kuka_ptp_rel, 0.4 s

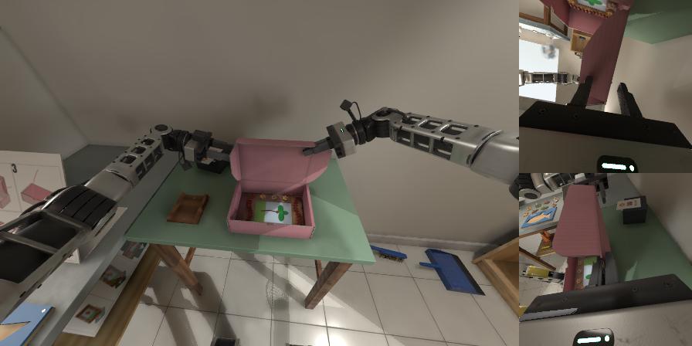R joints 86 36 -98 57 -23 65 -88, 577 -109 207, 2 88 -47, 100 -3 -2, 3. L joints 57 26 -37 45 121 -88 93, 572 131 193, -2 -98 -21, 100 -2 -1, 46. Torso joints 374. Base. Head 4 41. Camera 124 6 505, 75 5 -66, 7 -100 0

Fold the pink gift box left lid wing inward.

R: GRIP(0.0)
L: PTP_REL {A1 -2.07, A2 -2.26, A3 -0.40, A4 5.87, A5 -1.53, A6 5.10, A7 3.18}
L: GRIP(35.7)
